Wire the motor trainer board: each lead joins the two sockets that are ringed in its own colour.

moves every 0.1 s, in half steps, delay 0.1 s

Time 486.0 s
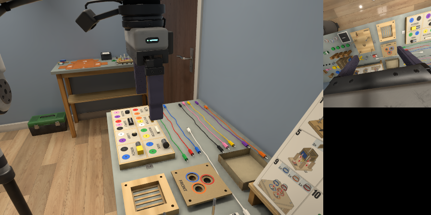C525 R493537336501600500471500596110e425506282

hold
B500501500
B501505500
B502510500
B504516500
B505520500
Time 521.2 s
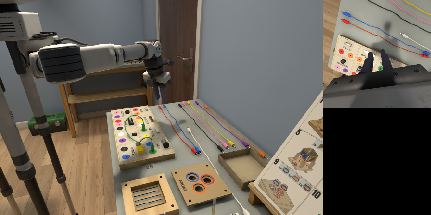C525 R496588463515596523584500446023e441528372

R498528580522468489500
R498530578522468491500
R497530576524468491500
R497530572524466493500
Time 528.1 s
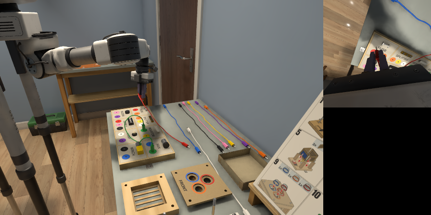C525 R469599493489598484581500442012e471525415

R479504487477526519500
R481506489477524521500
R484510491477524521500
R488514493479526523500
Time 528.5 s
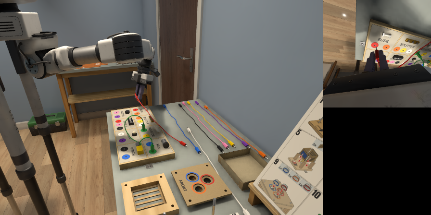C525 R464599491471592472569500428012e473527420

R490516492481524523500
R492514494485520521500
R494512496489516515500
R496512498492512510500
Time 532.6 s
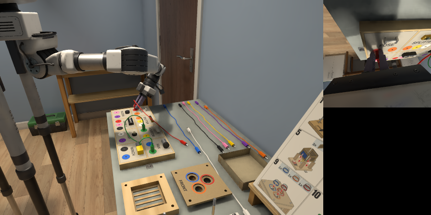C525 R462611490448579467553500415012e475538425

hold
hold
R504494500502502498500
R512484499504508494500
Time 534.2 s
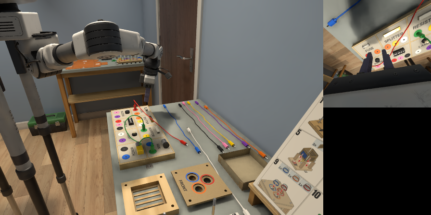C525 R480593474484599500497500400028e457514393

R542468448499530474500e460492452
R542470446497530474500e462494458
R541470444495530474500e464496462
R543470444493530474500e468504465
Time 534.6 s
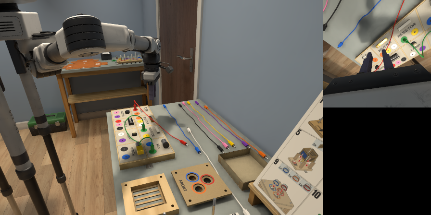C525 R488587463503600499476500403028e449512383

R543474444493528476500e471498471
R541478442491528476500e473488479
R541480442489530476500e481502481
R539482444487530477500e485506483
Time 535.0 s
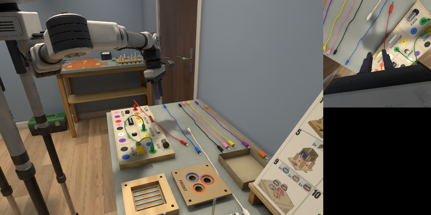C525 R497582451519598491456500410028e443512378

R540488446487530477500
R538492446485528477500e492486500
R534496448485528479500e502510498
R532500452483530481500e510516502
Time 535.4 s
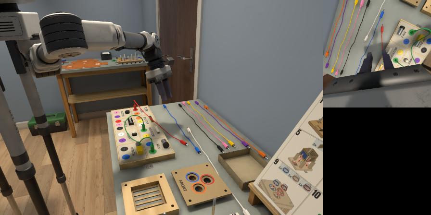C525 R504580440530592476439500421028e442512377

R532506454483530481500e517506513
R530512459481528481500
R526518461479528481500
R520524465479530483500
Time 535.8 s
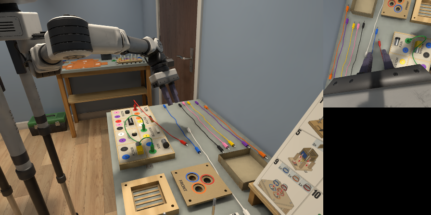C525 R511582431535584458423500436028e446513380

R519530469479530485500
R517534473477528487500
R515540477477528487500e546510552
R513546481477530487500
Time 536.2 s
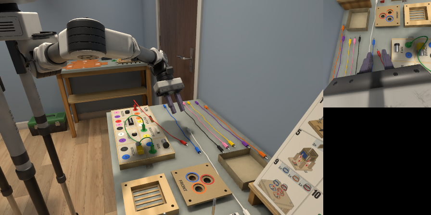C525 R514589425532572439411500454028e454515388

R509556484479526489500
R507572486482520493500
R505578488488514497500
R504574494
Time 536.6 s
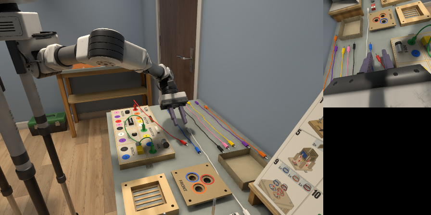C525 R516603422525562425405500468028e462525397

R502560498
R502542500
R500526500
R500514500
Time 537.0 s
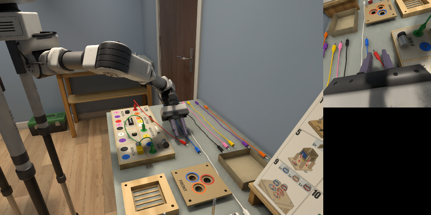C525 R517613421524562425405500469028e464531398

R500506500
R500502500
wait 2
R502502500
R504504498500502500500
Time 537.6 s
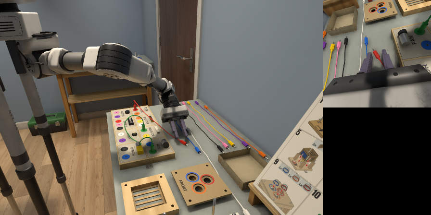C525 R517614421524562425405500469028e464532398

R506508498500504500500
R506508498500506500500
R506510498
R504510496
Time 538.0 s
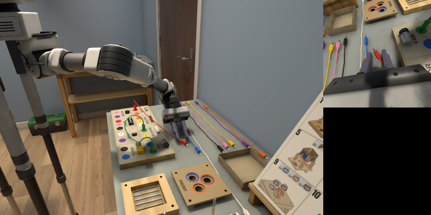C525 R518615421522562425404500472028e465533399

R502512496
R502510494
R502510496
R500510498
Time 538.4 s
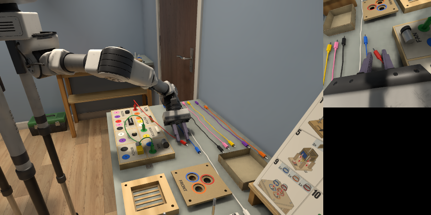C525 R519617420522562425404500472028e465534399

R500512500
R500512500
R500500500
hold
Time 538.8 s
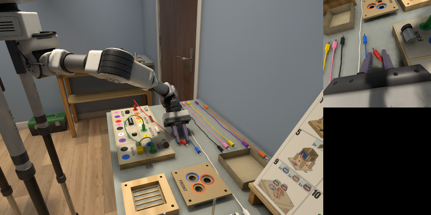C525 R518618420522561424404501472028e465535399

hold
hold
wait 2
R500500500500500500472
hold
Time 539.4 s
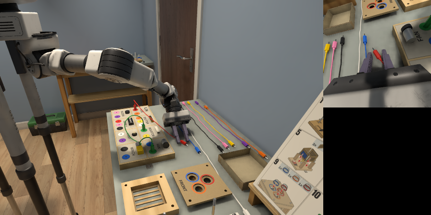C525 R518618420522562425404500472028e465535399

hold
hold
hold
hold
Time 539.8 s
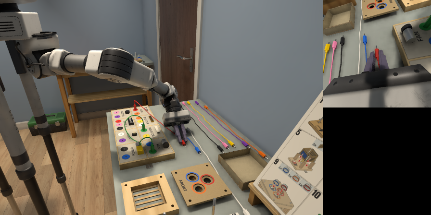C525 R518618420522562425404500472012e465535399

R500494500
R500472500
R496446500
R490418504
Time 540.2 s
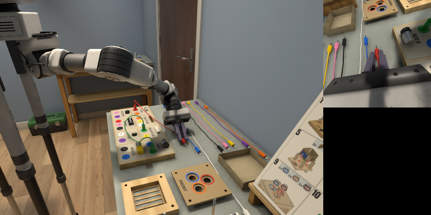C525 R518613420522562425404500472012e464531398

R486400507504498502500
R480402509516490505500
R474412511527482511500
R469424513531478513500
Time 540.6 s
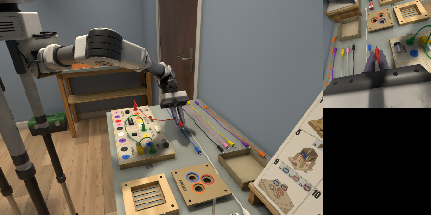C525 R514593422525570433406500465012e456517390

R465432518531478513500
R459444522529478515500
R451450524529478517500
R445460529529478519500
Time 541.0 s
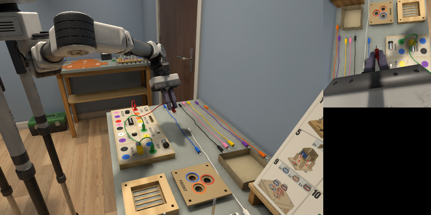C525 R505581426527584454414500450012e443510379

R441468531529478519500
R436480535527478519500
R432488535527478521500
R428496537525478523500
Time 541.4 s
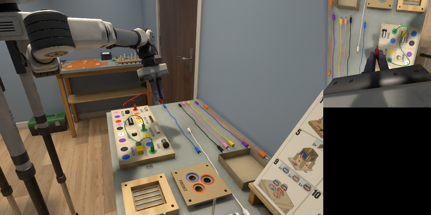C525 R492576433521595475423500436012e434511371

R428502539525478523500
R426512541523478525500
R424518542523478525500
R426524539521476527500e495552482
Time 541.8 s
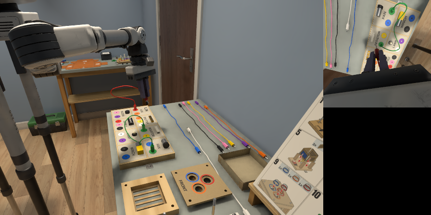C525 R476577442507600494434500425012e429517366

R426528539521476527500
R430532539519478527500
R432536537519478529500
R438540535517478529500
